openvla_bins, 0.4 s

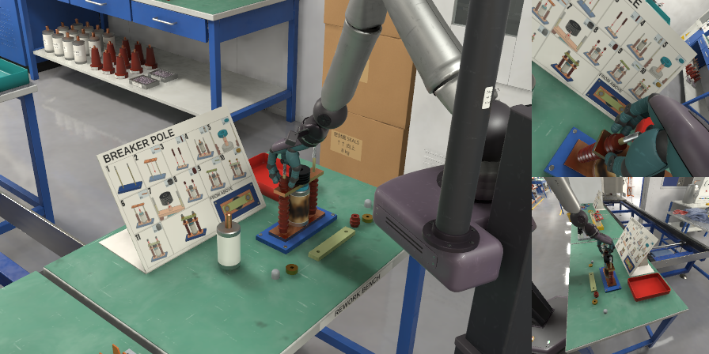R 45 7 1615, -1 88 48, -76 -32 57, 28, tips 15 25 124, 24 66 126, 6 69 125, -10 40 66, -22 39 59. Camera 1756, 1 -88 -48

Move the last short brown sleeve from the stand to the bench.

128 128 128 128 128 128 46 127 129 128 127 125 127 128 123 128 128 128 128 128 128 128
